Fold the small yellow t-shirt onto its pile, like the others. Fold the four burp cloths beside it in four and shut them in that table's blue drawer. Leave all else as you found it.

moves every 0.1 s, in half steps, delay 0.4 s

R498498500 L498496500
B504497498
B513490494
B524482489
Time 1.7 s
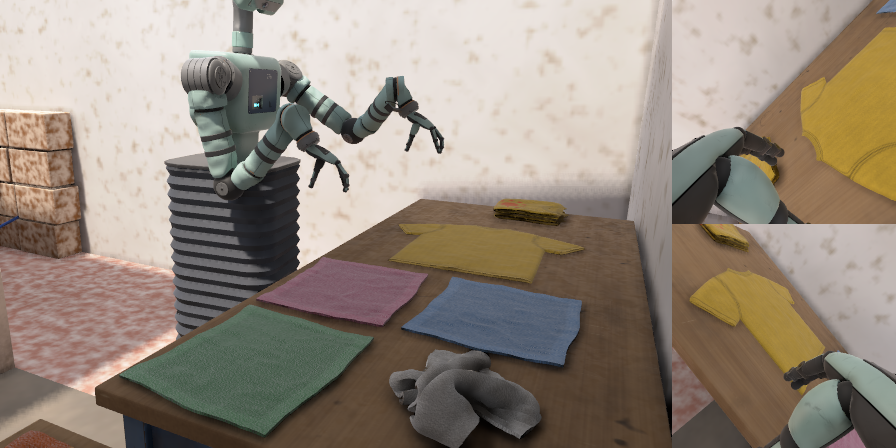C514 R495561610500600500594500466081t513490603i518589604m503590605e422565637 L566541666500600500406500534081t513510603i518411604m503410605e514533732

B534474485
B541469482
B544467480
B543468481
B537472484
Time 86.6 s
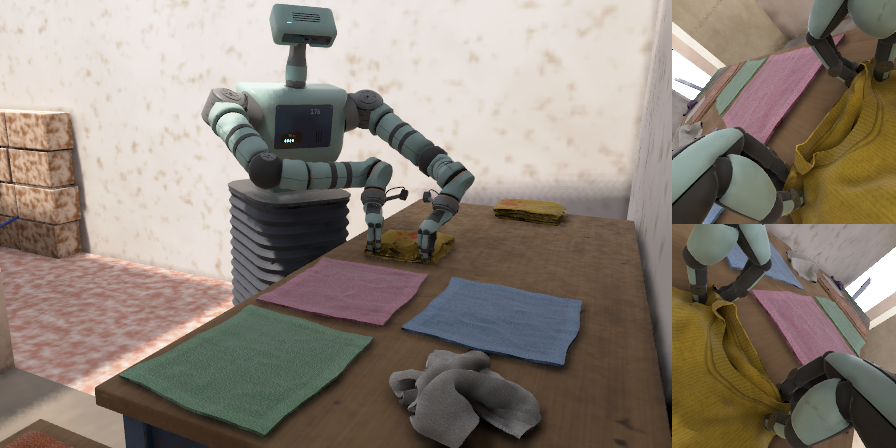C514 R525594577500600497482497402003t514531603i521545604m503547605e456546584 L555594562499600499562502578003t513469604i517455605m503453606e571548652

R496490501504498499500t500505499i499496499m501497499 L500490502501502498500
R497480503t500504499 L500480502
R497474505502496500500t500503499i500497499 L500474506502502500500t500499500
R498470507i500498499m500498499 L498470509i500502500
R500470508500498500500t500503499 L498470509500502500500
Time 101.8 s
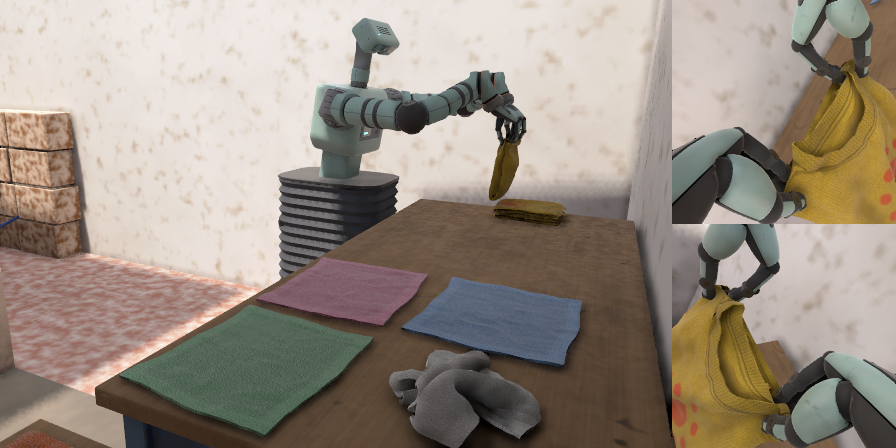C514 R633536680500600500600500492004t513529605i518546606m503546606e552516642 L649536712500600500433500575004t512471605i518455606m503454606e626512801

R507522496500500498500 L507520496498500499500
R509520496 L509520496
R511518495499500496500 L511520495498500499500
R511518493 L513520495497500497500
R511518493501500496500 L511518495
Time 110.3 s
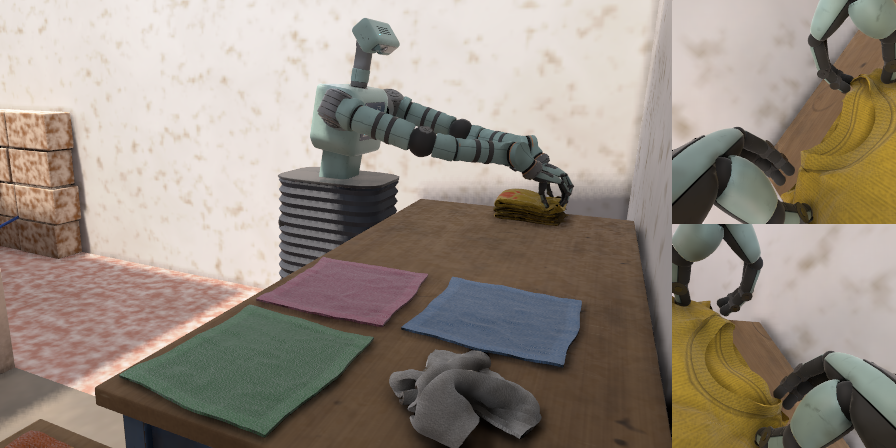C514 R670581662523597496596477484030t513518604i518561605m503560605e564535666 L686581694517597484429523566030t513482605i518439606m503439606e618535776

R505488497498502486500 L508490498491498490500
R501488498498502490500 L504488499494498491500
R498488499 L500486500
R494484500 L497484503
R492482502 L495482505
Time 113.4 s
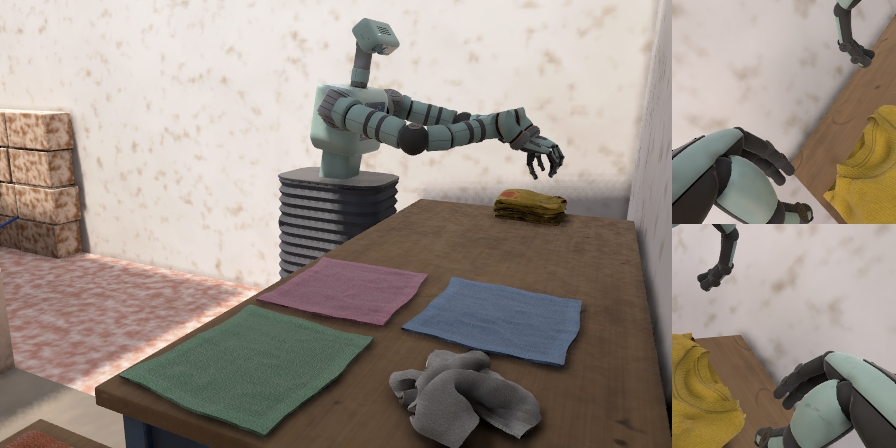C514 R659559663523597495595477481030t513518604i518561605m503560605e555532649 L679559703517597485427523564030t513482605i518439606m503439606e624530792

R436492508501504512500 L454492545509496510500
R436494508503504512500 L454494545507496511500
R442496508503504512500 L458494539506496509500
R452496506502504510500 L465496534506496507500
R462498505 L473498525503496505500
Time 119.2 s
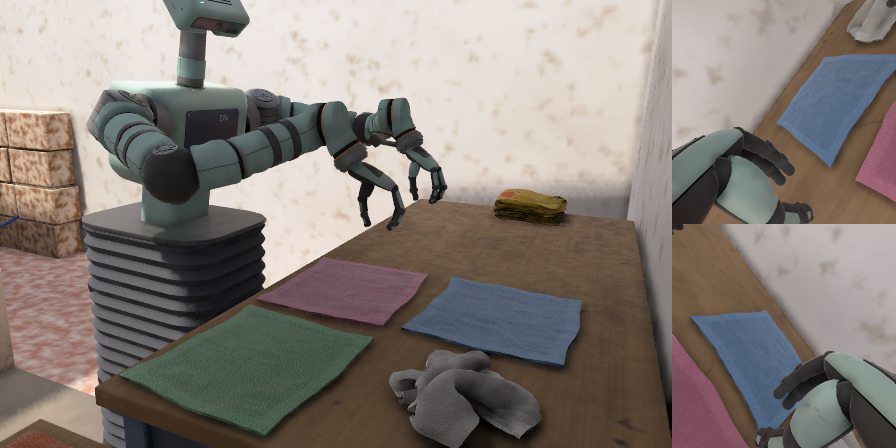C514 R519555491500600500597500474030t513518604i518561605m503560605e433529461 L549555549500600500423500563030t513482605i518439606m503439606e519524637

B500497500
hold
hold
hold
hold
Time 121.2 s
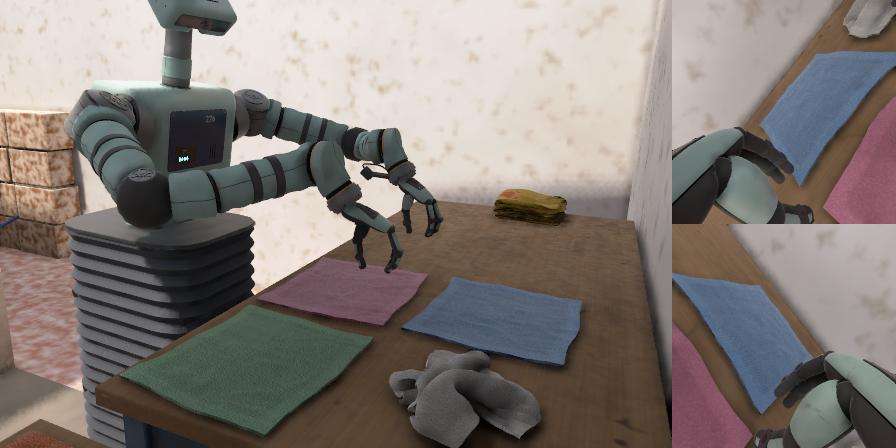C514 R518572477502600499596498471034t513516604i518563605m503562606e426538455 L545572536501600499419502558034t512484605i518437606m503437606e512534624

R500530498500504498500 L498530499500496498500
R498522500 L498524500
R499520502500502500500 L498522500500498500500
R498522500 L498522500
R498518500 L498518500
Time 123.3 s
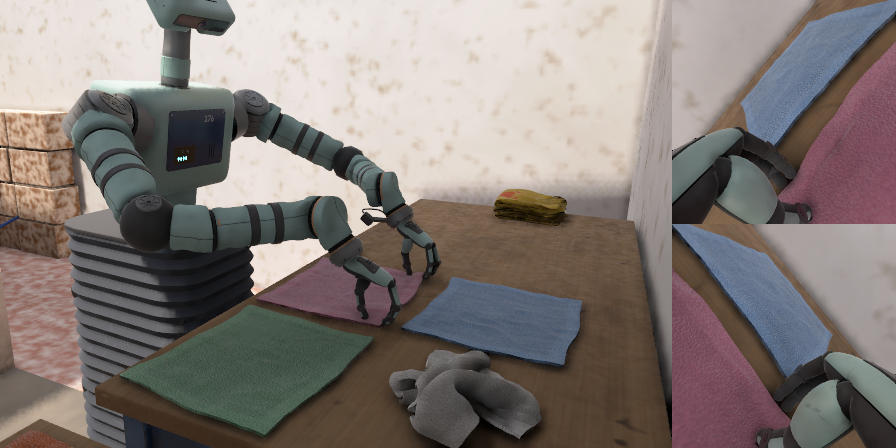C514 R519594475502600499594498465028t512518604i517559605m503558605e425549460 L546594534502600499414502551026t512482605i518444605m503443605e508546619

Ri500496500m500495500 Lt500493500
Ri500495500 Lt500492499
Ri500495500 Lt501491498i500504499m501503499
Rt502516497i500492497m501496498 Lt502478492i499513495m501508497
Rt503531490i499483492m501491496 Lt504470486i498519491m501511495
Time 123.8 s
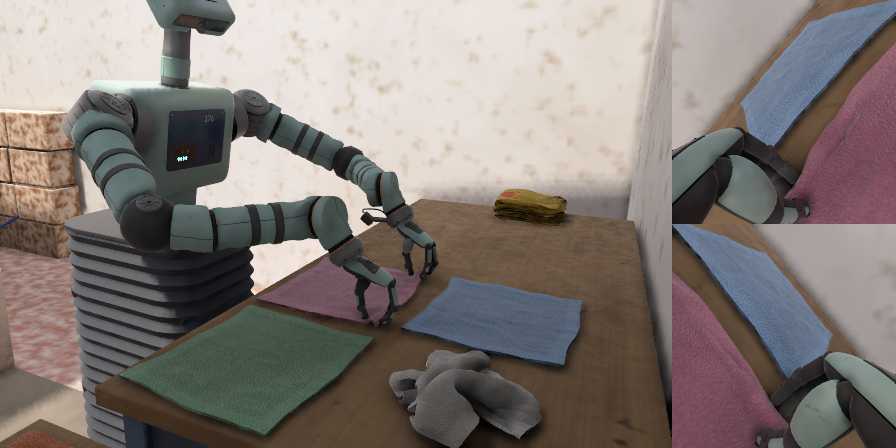C514 R519594475502600499594498465022t512517604i517553605m503551605e425549460 L546594534502600499414502551014t512477605i518451605m503451605e508546619

Rt505541481i499478487m501487493 Lt503477489i499515493m500508496
Rt504532483i499481489m500488494 Lt502481492i499512495m500506497
Lt502485494i499510496m500505498
Rt504530483i499480489m499489495 Lt502488496i501508497m500504498
Rt504531483i498479489 Lt501491497i499506498m500503499
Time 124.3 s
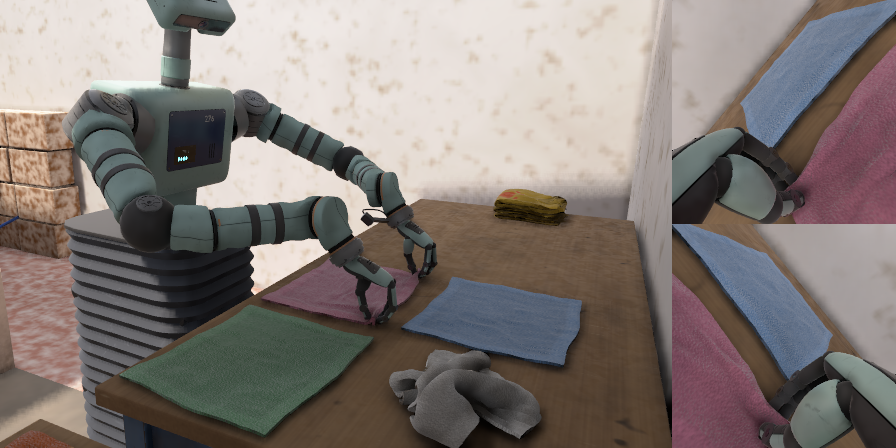C514 R519595475502600499594498465004t513528602i517543603m504544604e425549460 L546595534502600499414502551001t513469604i518456604m504456605e508546619

Rt503530484m499488495 Lt501493498i499504498
Rt503528486i498481490 Lt501495499i499503499m500502500
R498500500t502523490i498483492m502493497 Lt501497499
Rt501517495i499488496m501495499 Li500502500m500501500
Rt500512497i499491498m501497500 Lt500498500
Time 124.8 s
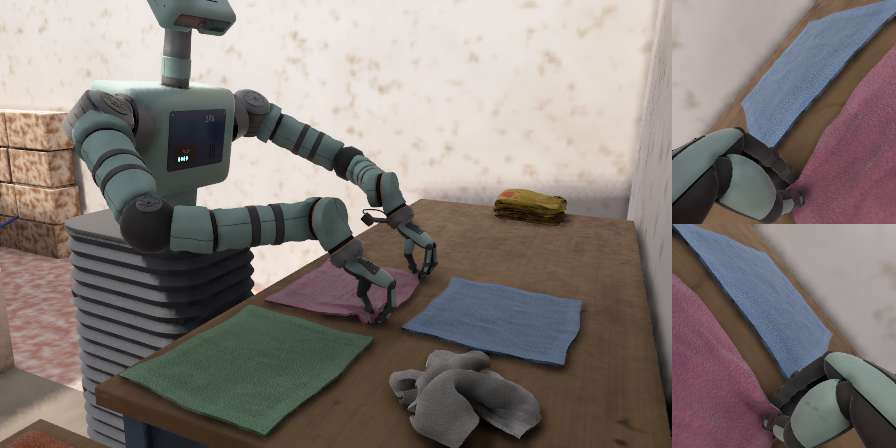C514 R519595475502600499593497465000t514530602i518543603m504541603e425549460 L546595534502600499414503551001t513469604i518455605m503456605e508546619

Rt499510498i498493498 Lt500499500
Rt498509498i496494498m501498500 Li500502499
Rt499507498i498495498
Rt499505499i499495499
Rt499504499i500496499m500499500
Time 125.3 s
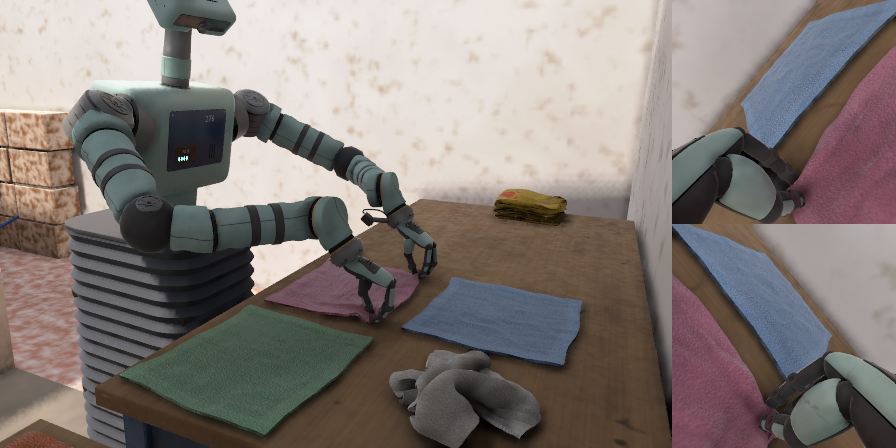C514 R519594475503600499593497465000t515529604i520542605m503538604e425549460 L546594534502600499414503551002t512469604i518455606m503456606e508546619

Rt498503499
R498498500 L498496500
R496490501 L496488501
R494482501i499497499 L496480501
R492474502 L495474503
R491470504500500498500t498504500 L491472506i500502500
R489472505i500497499 L489472507498500499500
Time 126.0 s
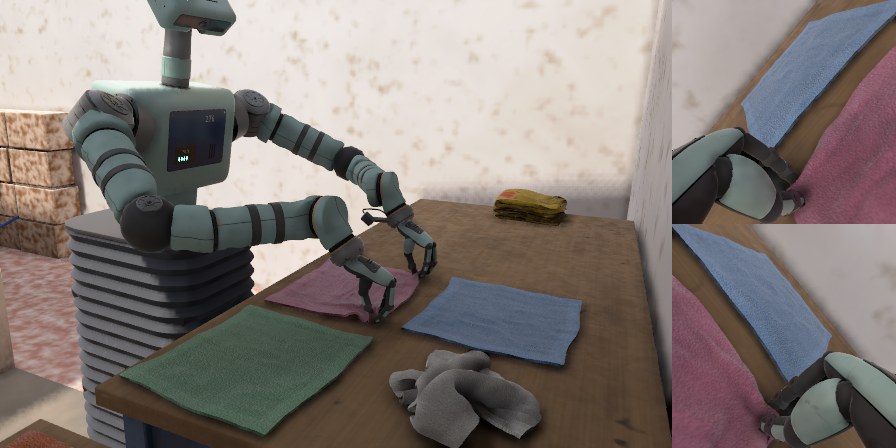C514 R519594475502600499594497465000t515528605i518543606m503538605e425549460 L546594534502600499414503551002t513470604i518454605m503455606e508546619

R487474505500500498500t499503499 L487472505497500497500t500499500
R487476507499500496500t499504499 L487476505499500496500
R489482505499500496500 L489482507499500496500
R490486502 L491486504
hold
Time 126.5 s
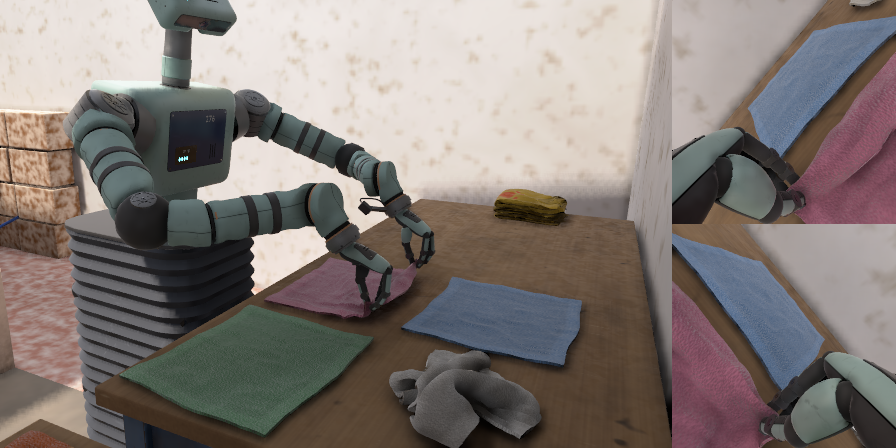C514 R517588476503600499593496465001t514527605i518543606m503539606e424547458 L544588535503600498414504551003t513470604i518455606m503456606e509544622

R499496502
hold
hold
R493488504498500499500 L493488504500500498500
R485478508497500497500 L485478508497500497500
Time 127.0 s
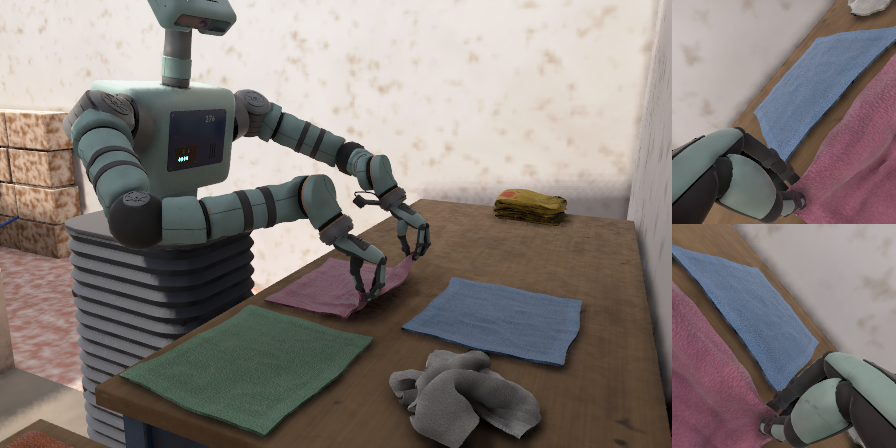C514 R515585477505600498593494464001t514527605i518542606m503539606e422546456 L543584536505600497414506551003t512471605i518455606m503456606e509543624

R478470510499500494500 L478472512497500497500e503488514
R474466513499500494500 L474466513497500495500
R472466513499500494500e488488486 L472464513497500495500
R470468514499500494500 L471468516497500495500
R469470514496500493500 L469470516497500495500
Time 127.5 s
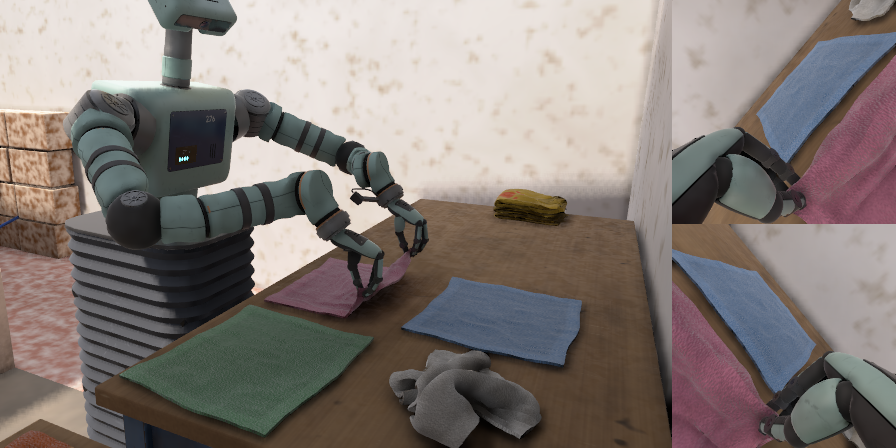C514 R514582478507600497593492465001t514527605i518543606m503539606e421546456 L541582537507600496414508551003t512471605i518455606m503456606e509543625

R469470516496500493500 L469470516496500493500
R468472519498500492500 L465472517496500493500
R463478518498500492500 L463478518496500493500
R461484518496500493500 L461484518496500493500
R460488521496500491500 L462488520496500491500
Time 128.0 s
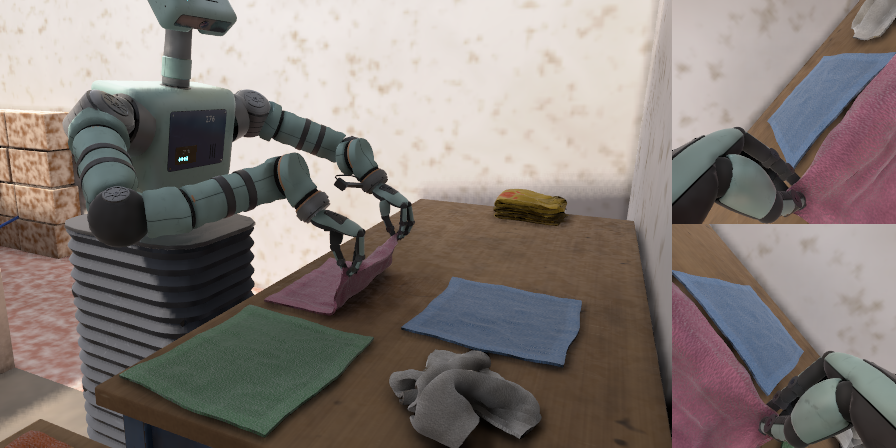C514 R506573481514599494592485465001t514527605i518543606m503539606e416544452 L533573540513599492415515551003t512471605i518455606m503456606e510540630

R460494521498500490500 L460496521496500491500
R460502521498500490500 L459502519496500493500
R462510520496500493500 L461508518496500493500e489514515
R463516518496500493500 L464514520496500491500e487518516
R465520517498500492500 L466522519496500493500e484524517
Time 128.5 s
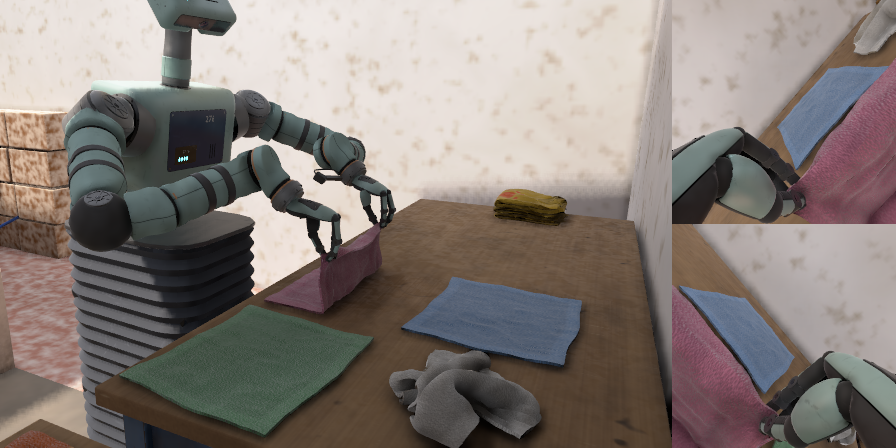C514 R497569486523597491591476466001t514527605i518543606m503539606e410545450 L524569545521597488417524550003t512471605i518455606m503456606e508541636

R467524517498500492500 L467526517497500495500e483526515
R471526516496500493500 L469526514496500493500e481526513
R473530515496500493500 L470528514496500493500e481526513
R472530513499500494500 L472532513497500495500e481524513
R474532513499500494500 L474534513497500497500e483522513
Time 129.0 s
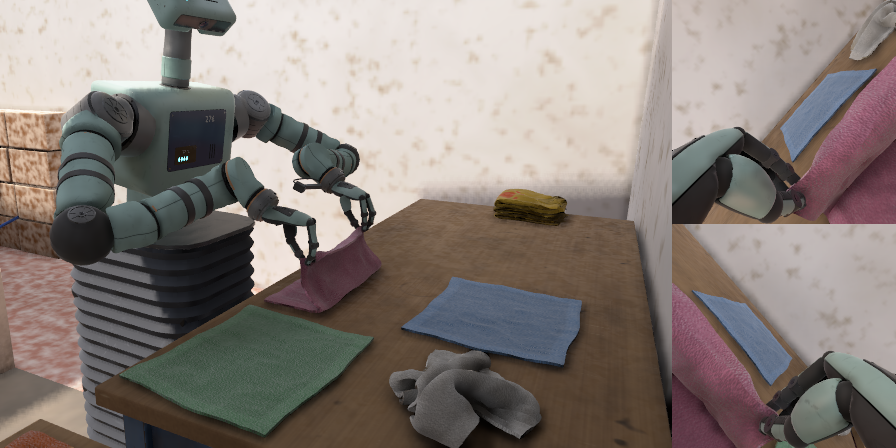C514 R487573491530595489589468466001t514527605i518543606m503539606e403551450 L514573550528595484419532549003t512471605i518455606m503456606e505546640

R476534512497500495500 L476534512497500495500e483520513
R478534512499500496500 L478534512
R482530509499500496500 L480530511499500496500
R484526508499500496500e486508503 L484526508499500496500
R487520507499500496500e490504502 L487520505497500497500
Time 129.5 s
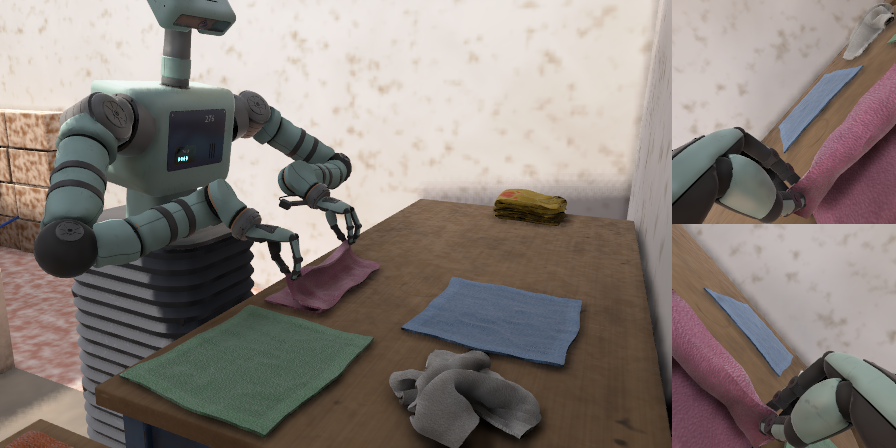C514 R480583495536592486586461467001t514527605i518543606m503539606e395557452 L507583554533592480421538547003t512471605i518455606m503456606e499553644

R491514504 L491514504
R495506503 L495506503
R496500501
hold
hold
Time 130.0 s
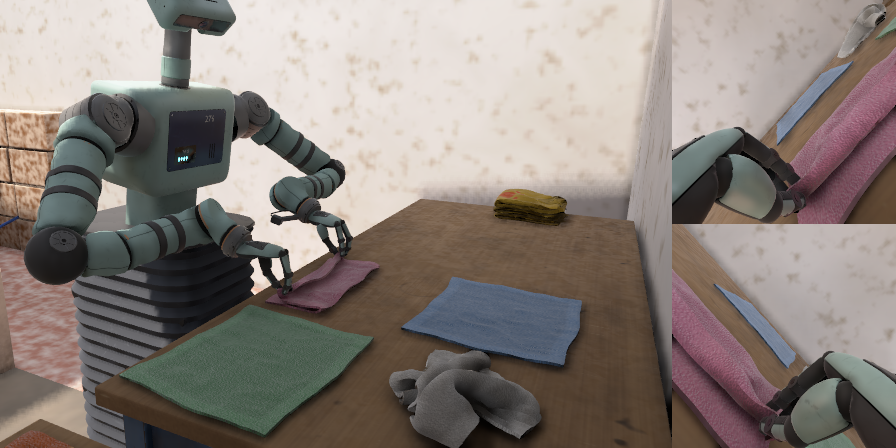C514 R476590497539591485585458468001t514527605i518543606m503539606e390561454 L503590556536591478422542547003t512471605i518455606m503456606e495558647

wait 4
Rm501499499
Rt499500499i500503500m500506500 Lt500502500i500496500m500496500
Rt499494500i500513501m500513501 Lt500508500i500489500m500488500
Rt499491499i500516500m500523501 Lt500511500i499485500m501486500
Ri500513499m500517500 Lm500487500
Ri500510499m501510499
hold
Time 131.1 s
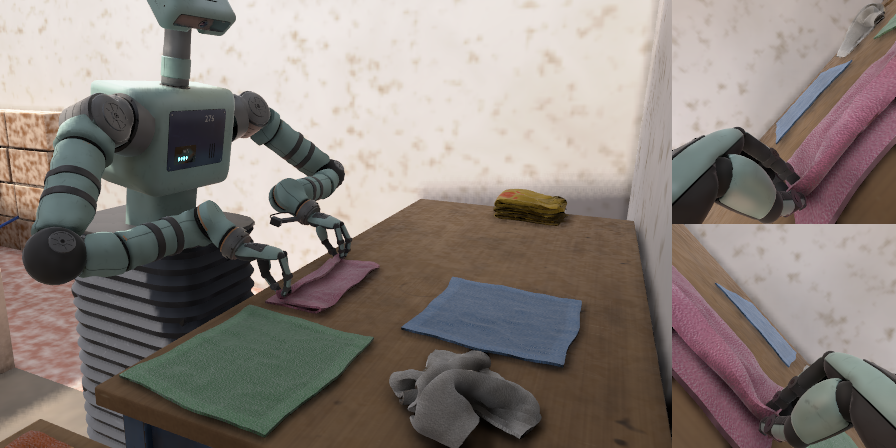C514 R475591497539591485585458468002t514527605i518543606m503540606e389561454 L502591556536591478422542547003t512471605i518454606m503455605e494558647

Lm500499500
hold
hold
hold
hold
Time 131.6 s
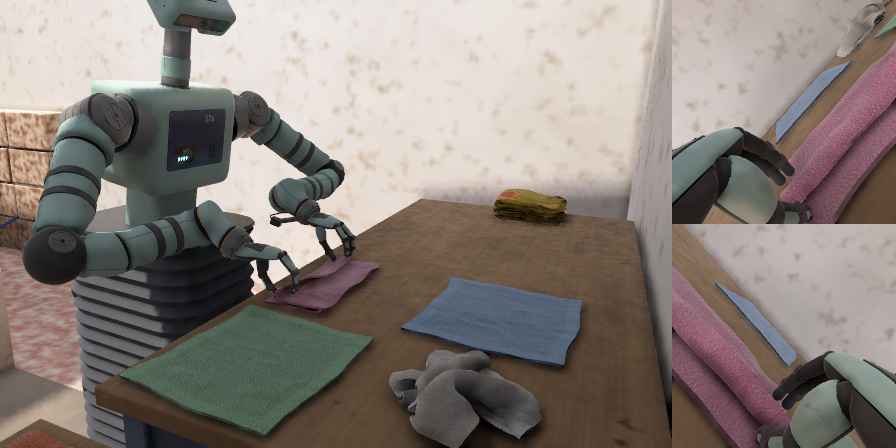C514 R475591497539591485585458468028t513519604i518559606m504560606e389561454 L502591556536591478422542547029t512481605i517440606m503440605e494558647

hold
R495496503501500506500 L495496503503500505500
R491494504503500512500 L491494504507500511500
R487496507506500515500 L487496505508500515500
R485498508507500519500 L483498506510500516500
R482498509507500521500 L482498509511500518500e507498494
R480498509507500521500 L480498509511500520500e507496494
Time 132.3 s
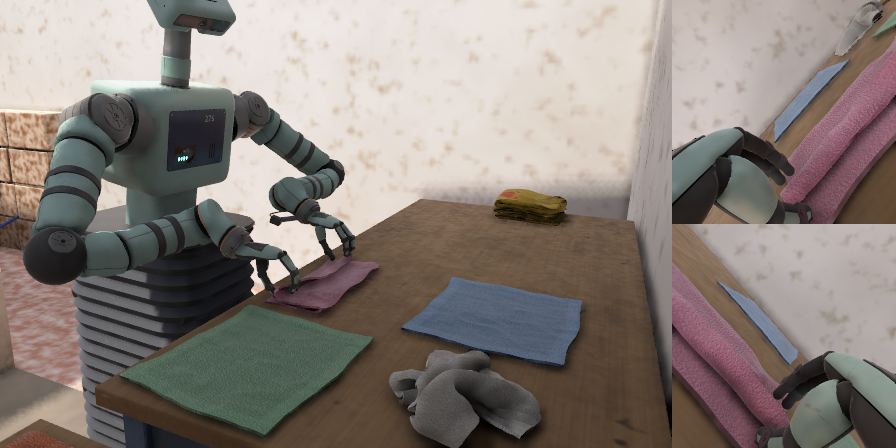C514 R475591497536592486586461467030t513518604i518561606m504560606e389561454 L502591556533592480421539547030t512482605i517440606m503439605e494558647

R478498512507500521500 L478496512513500519500e504500493
R476494512507500521500 L476494512513500519500e502500493
R476492512507500521500 L476494510511500520500
R482490509507500519500 L480492509508500516500
R489490505505500513500 L489490507507502511500
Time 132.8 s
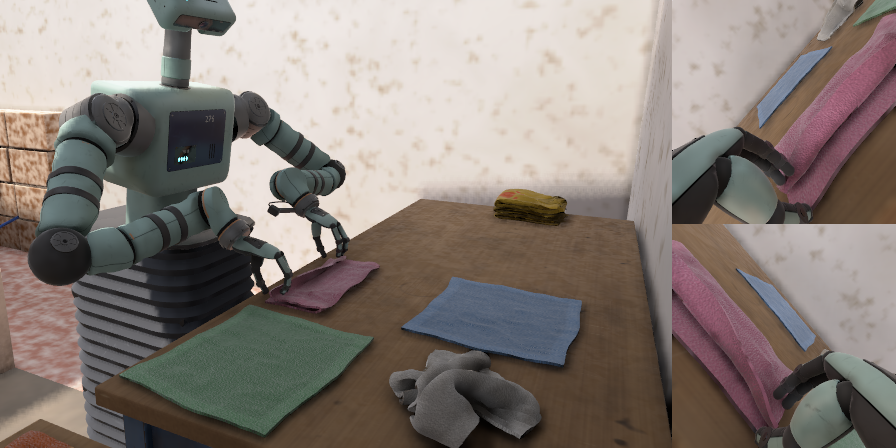C514 R470591500519598493592480465030t513518604i518561606m504560606e391561455 L497591559517598490416520550030t512482605i517439606m503439605e495558646

R497486503e515492494 L499486502503502505500
R500482500501500504500e515490494 L503482503503504503500
R502480500501500504500e516492496 L505480505503508503500
R504476499 L508476506500512502500
R506472499500500502500 L510472508500514502500
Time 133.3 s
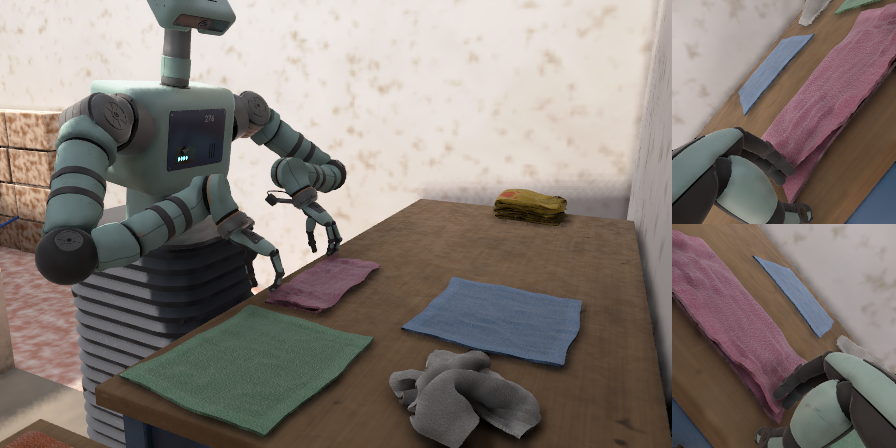C514 R465590502503600499594497465030t513518604i518561606m504560606e393561455 L492590561503600498415504552030t512482605i517439606m503439605e496558644

R509470496 L515468509500516502500
R513468493500500502500 L520466507500516500500
R515468492 L522468507500516500500
R515472494 L522472505500516500500
R513476495 L517476504500512500500
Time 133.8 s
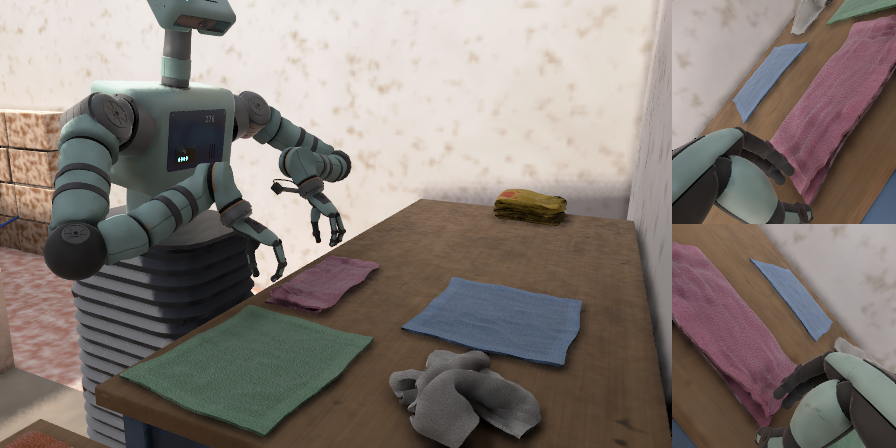C514 R466584502501600500594499465030t513518604i518561606m504560606e398559454 L494585563501600500419501559030t512482605i517439606m503439605e499552647

R509482496 L513482503500508500500
R503490497
L500496500
hold
hold
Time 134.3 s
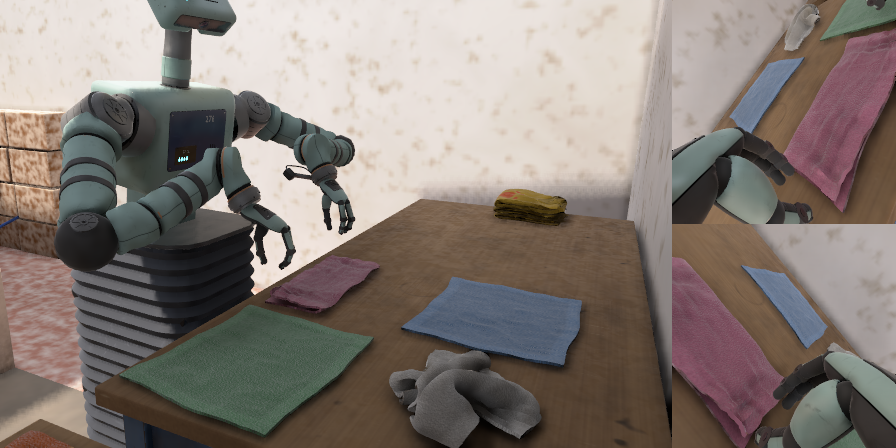C514 R471577500500600500594500465030t513518604i518561606m504560606e403554452 L500577564500600500429500571030t512482605i517439606m503439605e502541653

R505498513500492500500t500497501i500502500m500503500 L499496502
R517498525500482500500 L501494506
R525496533500472500500i500502500 L504492509
R529496540500466500500 L509490510
R530496546500464498500 L512490514
R530498544500464498500 L514490515500498500500
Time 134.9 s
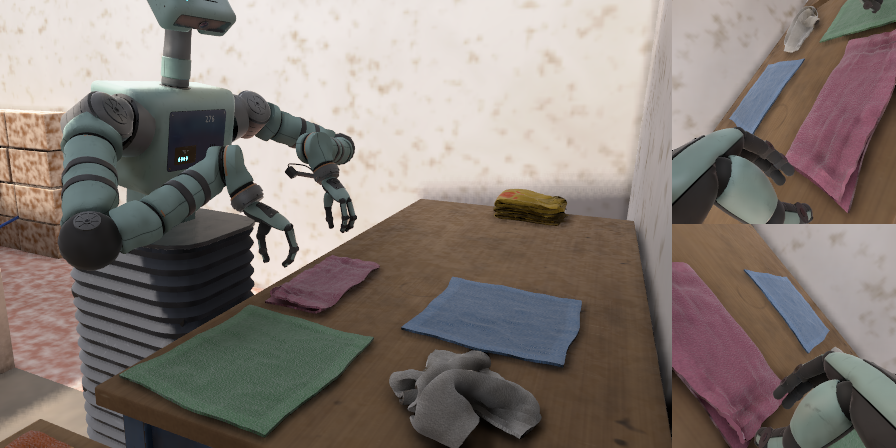C514 R472576501500600500595500469032t513517604i518561606m504562606e404554452 L501576564500600500430500571030t512482605i517439606m503439605e502540654

R529498542502464500500 L518490516
R529498542502464500500 L520490515500498500500
R529498542502466500500 L521490517
R529498540500468500500 L523490519500498500500
R528498538500468498500 L525490518500496500500
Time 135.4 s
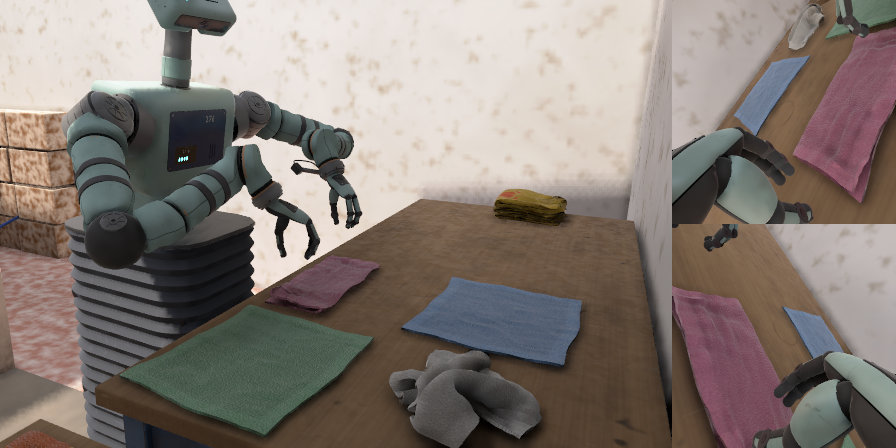C514 R480576511500600499600500498035t513515605i518563606m504563606e412555456 L504574567500600500430500571030t512482605i517439606m503439605e501536658

R526498539501468498500 L528490520
R526498537502468500500 L528488522500496498500
R526498537500470500500 L528488522
R524498537500470500500 L532490521500496500500
R523498535502470500500 L533488523
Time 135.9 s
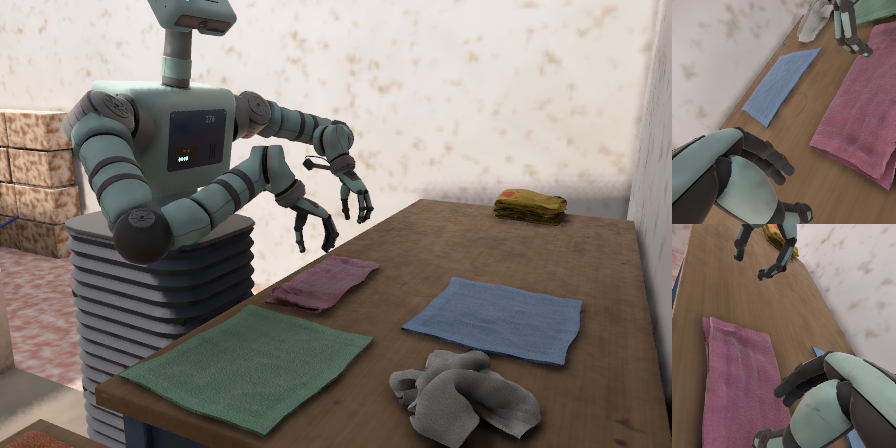C514 R490577524500600499594500533035t513515605i518563606m504563606e421554461 L512572573499600500428500569030t512482605i517439606m503439605e499531663

R525500533501472498500 L533488523500496500500
R523500533500474498500 L533488523
R523500533500474500500 L535490524502496500500
R523502533502472500500 L537488526501494498500
R520510532501474498500e521508536 L542488527500494498500
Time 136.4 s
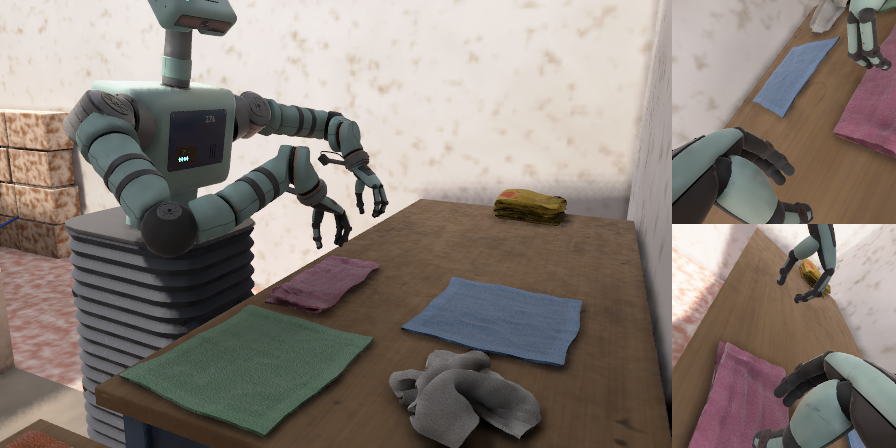C514 R497577534500600500581500559035t513515605i518563606m504563606e430553467 L521570579500600500426500567030t512482605i517439606m503439605e496525669

R520518530501476498500 L545488530500496500500
R520524530501476498500 L550488533500494500500
R519526528501478498500 L553488532500494500500
R517526525501480498500 L551488530500494498500
R514524521502482500500 L546488526500494498500
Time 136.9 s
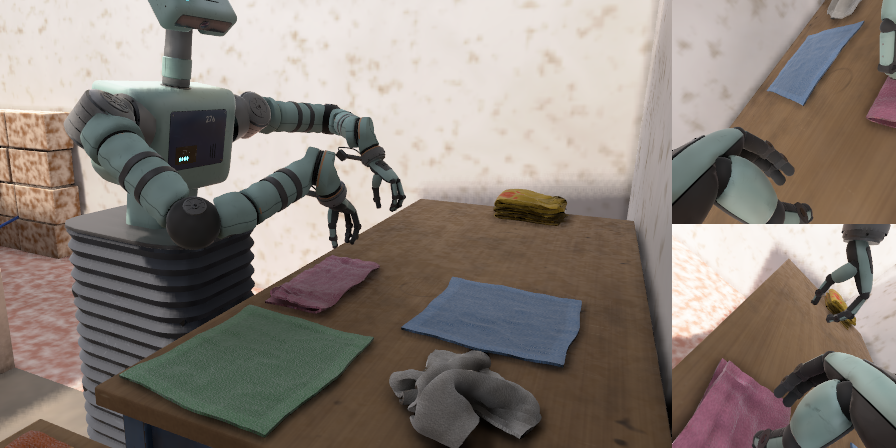C514 R504580543500600500563500578035t513515605i518563606m504563606e438552475 L533568586500600500423500564030t512482605i517439606m503439605e493519672

R508518516502488500500 L534490520
R505512511501492498500 L524492514502498500500
R501518506 L512494507
R498524500 L500496502
R498520499 L498496500500498498500
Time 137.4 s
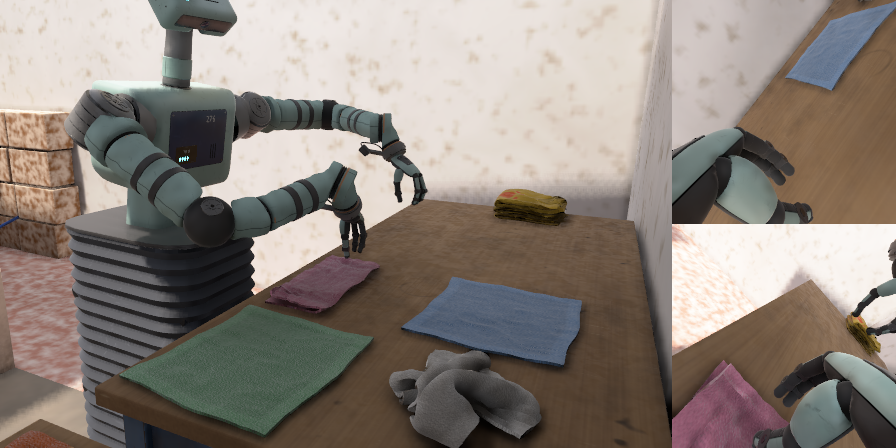C514 R510587550500600501547499588035t513515605i518563606m504563606e442554485 L546566594500600499420500560030t512482605i517439606m503439605e492516674

R498514499
R498508499500498500500 L496496499500500500500
R498506499t499500500 L496498499
R498506499t499500499
hold
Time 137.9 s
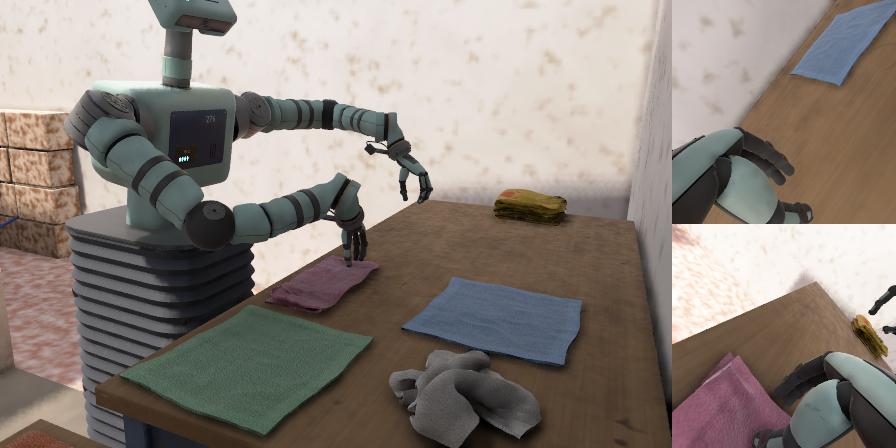C514 R511593552501600502544498590035t513515605i518563606m504563606e442556488 L550565596500600500419500558030t512482605i517439606m503439605e492516673

hold
Rt500501500
hold
hold
L500496498
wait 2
L498496499
hold
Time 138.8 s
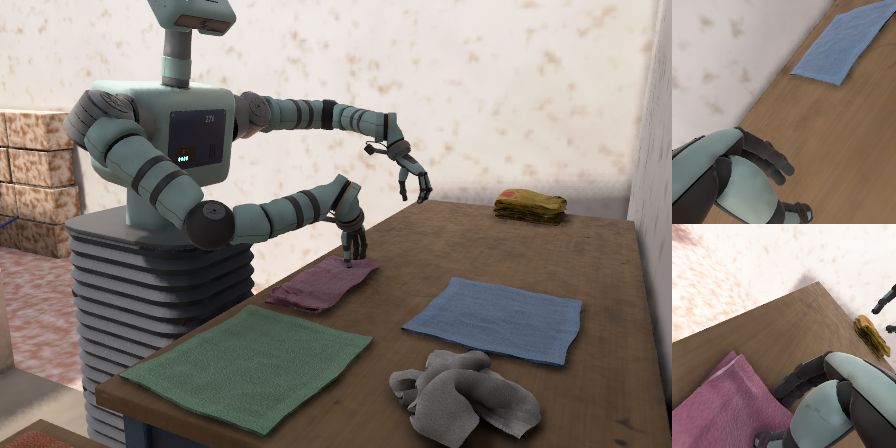C514 R511594552501600502543498590035t513515604i518563606m504563606e442557488 L550565596500600500419500559030t512482605i517439606m503439605e492516673

Rt499502501
Rt500505501i500493500m500494500
Rt500510501i500487500m500488500
Rt500512500i500487500m500487500
Rt500509498i499494498m500496498
Rt502527491i499485494m500492496
Rt504538482i498477488m500488494
Rt505538480i499477488m500487495
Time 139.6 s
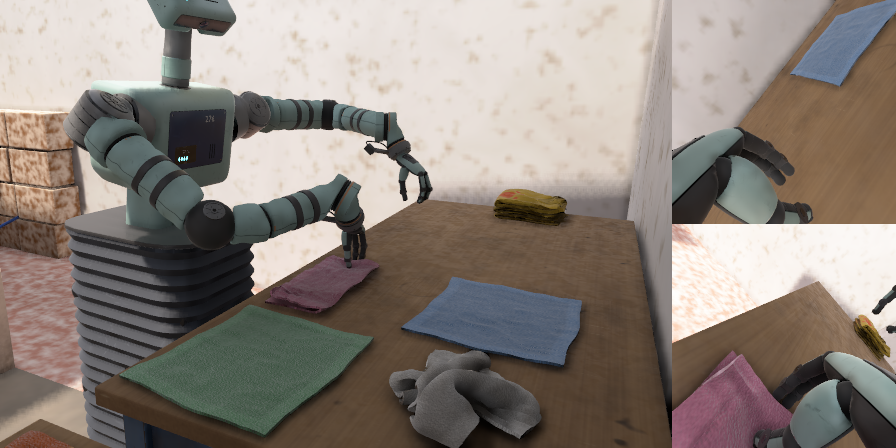C514 R511594552501600502543498590029t513516605i518557606m504559606e442556488 L550565596500600500419500559030t512482605i517439606m503439605e493516673

Rt505531482
hold
Rt505531482i499478489m501490496
Rt505532481i499477488m501490495
Rt505531482
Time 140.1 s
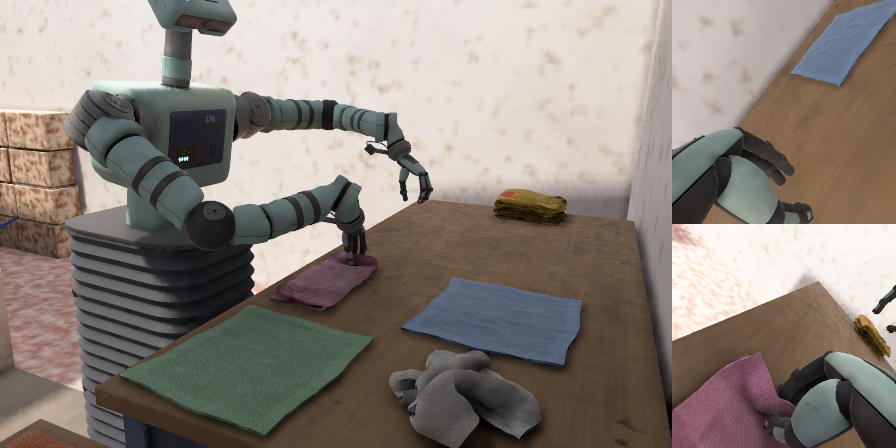C514 R511594552501600502543498590003t513531602i518546603m503547603e442557488 L550565596500600500419500559030t512482605i517439606m503439605e493516673

Rt504529485i499478490m500490496
Rt504527487i499480491m500491497
Rt503525489i499482492m500492497
Rt503523491i499484493m501493497
Rt502518494i499487495m501495498
Rt501513496i499490497m501496499
Rt501510497i499492497m500496499
Rt501508498i501493498m500497499
Rt501506498i501495498
Rt500506499i500495499m500498499
R497504497t500504499i500496499
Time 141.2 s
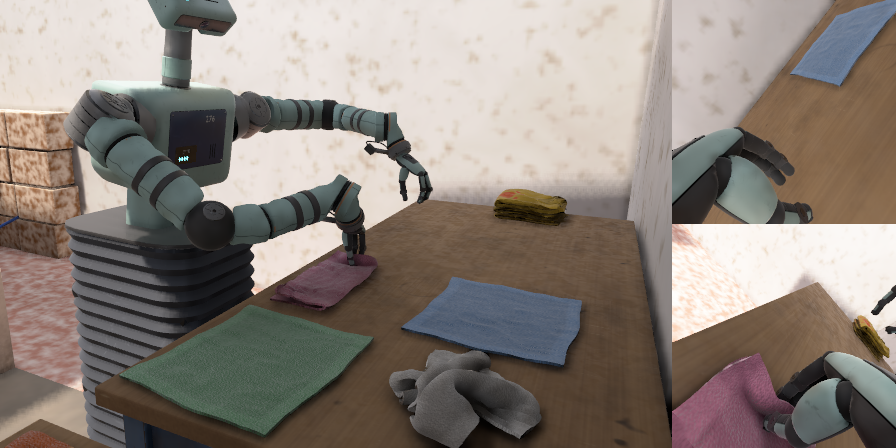C514 R511594552501600502543497590003t513531604i517546605m504546605e442557488 L550565596500600500419500559030t512482605i517439606m503439605e493516673

R497498497
R497492497t500503499i500497499m500498499
R495484495
R494478493t500503499
R494474493
R494474493502500500500m500499500
R494474491
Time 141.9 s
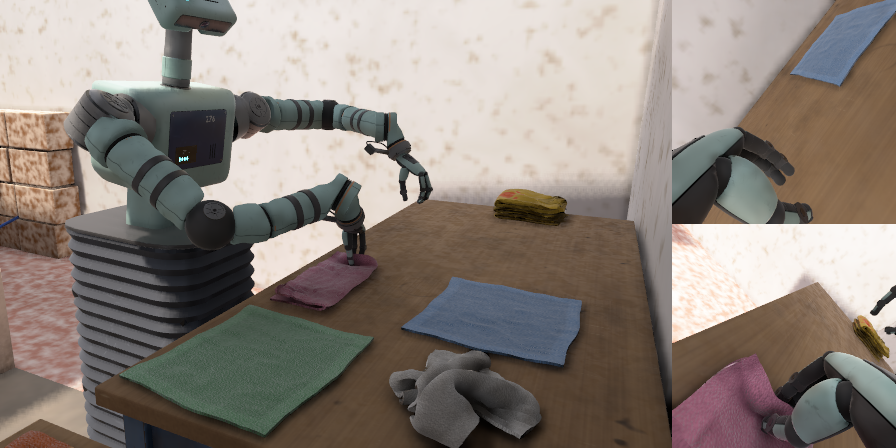C514 R511593552501600502543498590005t513529605i518546606m503547605e442556488 L550565596500600500419500559030t512482605i517439606m503439605e493516673

R493476489502500500500
R493478489503500497500
R494482491
R492486492502500500500
R494488493i500498499
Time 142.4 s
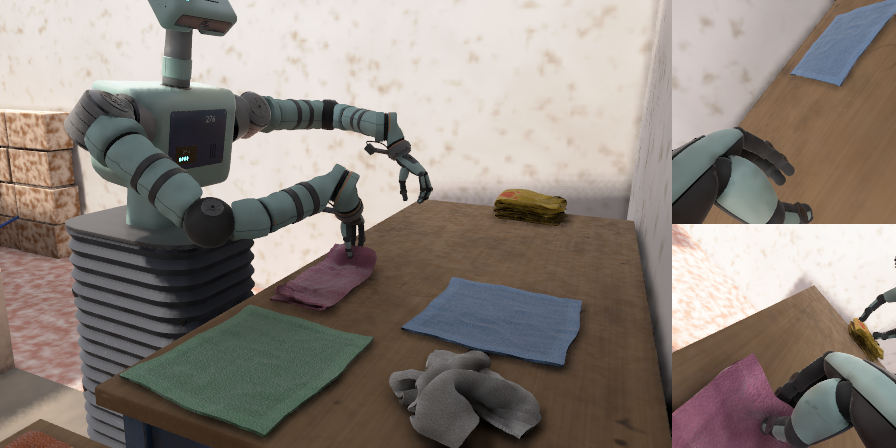C514 R510588550501600503543497590005t513528605i518546606m503547606e442554485 L550565596500600500419500559030t512482605i517439606m503439605e493516673

R497494497502500500500
R498496499
hold
hold
hold
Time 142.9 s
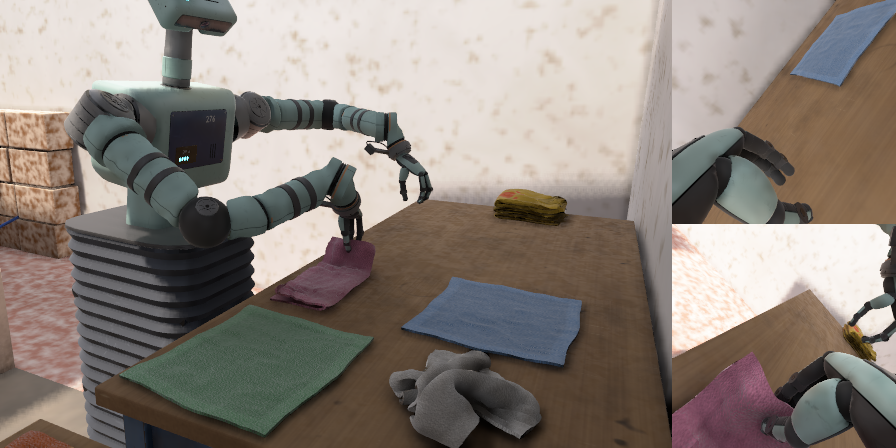C514 R509583548502600505543495590005t513528605i518546606m503547606e441553482 L550565596500600500419500559030t512482605i517439606m503439605e493516673

hold
R496498499
R495498497
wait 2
R498496499
R497488495
R493480487502500500500
